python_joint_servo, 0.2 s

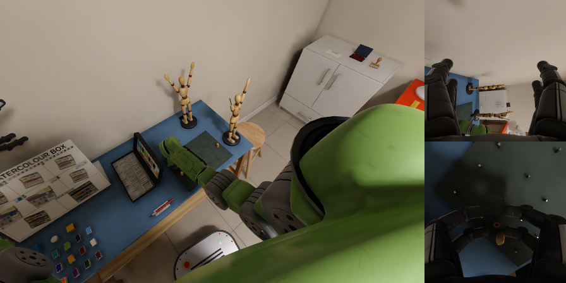R joints -15 9 27 45 147 88 -70, 554 -98 777, 15 -8 -99, -48 -88 0, 21, tips 18 -19 130, 18 19 131, -18 19 131, -18 -18 130. L joints 34 8 73 27 99 -89 121, 695 331 1247, 80 -58 -19, -3 -35 94, 126, tips 19 74 147, 18 -74 146, -18 -74 147, -18 74 147. Torso joints 804. Base. Head -30 56. Camera 96 -34 1639, 48 -28 -83, -50 -87 0
right.servo_j([-0.268, 0.156, 0.477, 0.779, 2.570, 1.531, -1.226])
right.gripper.move(0.021)
right.move_thumb(0.018, -0.019, 0.130)
right.move_index(0.018, 0.019, 0.131)
right.move_middle(-0.018, 0.019, 0.131)
right.move_ring(-0.018, -0.018, 0.130)
left.servo_j([0.591, 0.145, 1.274, 0.475, 1.724, -1.555, 2.120])
left.gripper.move(0.126)
left.move_thumb(0.019, 0.074, 0.147)
left.move_index(0.018, -0.074, 0.146)
left.move_middle(-0.018, -0.074, 0.147)
left.move_ring(-0.018, 0.074, 0.147)
torso.move(0.804)
base.move(0.000, 0.000, 0.000)
head.move(-0.525, 0.974)

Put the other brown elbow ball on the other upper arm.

right.servo_j([-0.269, 0.164, 0.464, 0.771, 2.575, 1.516, -1.218])
right.move_index(0.018, 0.019, 0.130)
right.move_middle(-0.018, 0.019, 0.130)
right.move_ring(-0.018, -0.019, 0.130)
left.move_thumb(0.019, 0.075, 0.147)
